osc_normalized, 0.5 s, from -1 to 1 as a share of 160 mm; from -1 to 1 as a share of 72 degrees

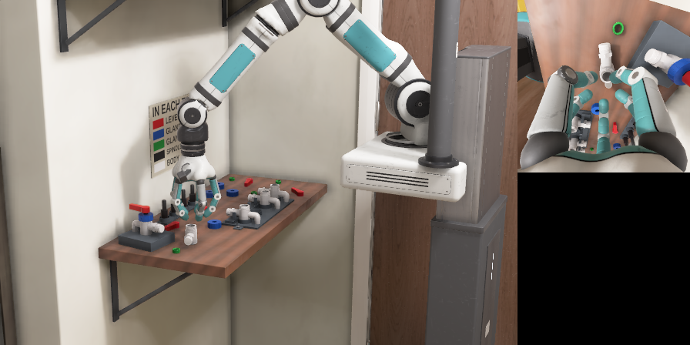R 516 298 78, 0 -1 -100, 79 -61 0, 41, tips 0 -28 147, 27 -8 147, 17 23 147, -17 23 146, -26 -9 146. Base. Camera -485 1873 666, 45 -86 -25, -89 -46 0

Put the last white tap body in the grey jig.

[0.016, 0.068, -0.036, 0.002, 0.001, 0.070, 0.49, 0.000, 0.000, 0.000, 0.000, 0.000, 0.000, 0.000, 0.000, 0.000, 0.000, 0.000, 0.000, 0.000, 0.000, 0.000, 0.000, 0.000, 0.000]
